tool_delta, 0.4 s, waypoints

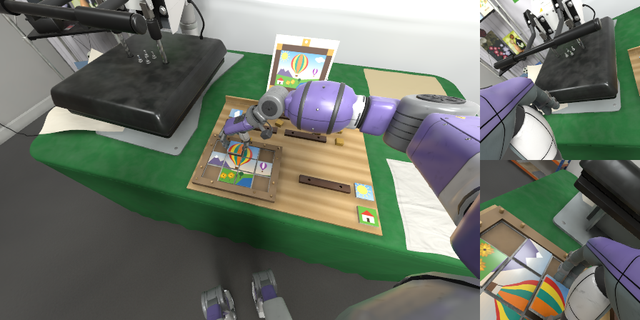R -16 482 376, 0 100 0, -97 0 24, 47, tips 15 16 125, 23 78 125, 7 78 125, -10 43 55. L -303 112 120, 0 100 0, 28 0 -96, 96, tips 15 12 123, 21 -106 124, 4 -106 125, -13 -107 122. Base. Head -16 57. Camera 520, 0 84 55, 100 0 0

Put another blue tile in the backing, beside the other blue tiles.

R499497503500500500485t501512499i500495499m500494499r500500500 L500500500 B500500500
